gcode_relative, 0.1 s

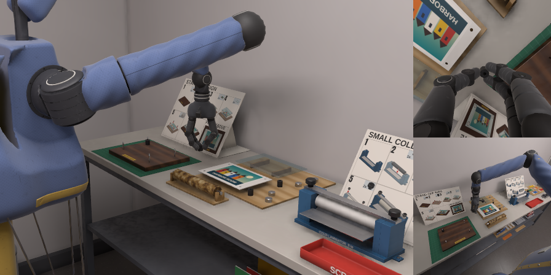R 735 -56 104, 0 -1 -100, -57 82 0, 7, tips 0 -14 177, 15 16 179, -15 14 178. Camera -678 -1639 766, 64 71 -29, 74 -67 1

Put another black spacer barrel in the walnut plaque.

G91 G1 X-3.2 Y26.9 Z1.0 A0.0 B0.0 C0.0 S0.0
